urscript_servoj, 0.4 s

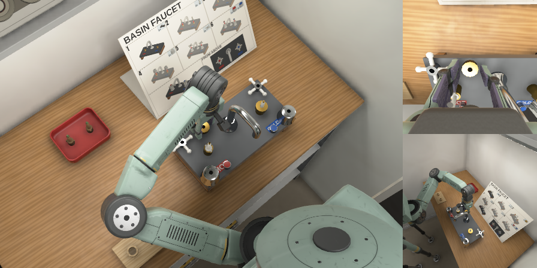R joints -45 109 69 117 63 99 102, 594 -122 95, 0 0 -100, 1 -100 0, 45. Torso joints 579. Base. Camera 222 269 1328, 27 -28 -92, -64 -77 5
servoj([-0.7898, 1.9083, 1.1987, 2.0363, 1.0978, 1.7300, 1.7875])
rq_move(159)
set_torso([0.579])
set_base([0.000, 0.000, 0.0000])

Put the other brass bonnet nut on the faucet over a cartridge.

servoj([-0.7914, 1.9016, 1.2059, 2.0442, 1.1065, 1.7232, 1.7862])
set_base([0.000, 0.000, 0.0001])
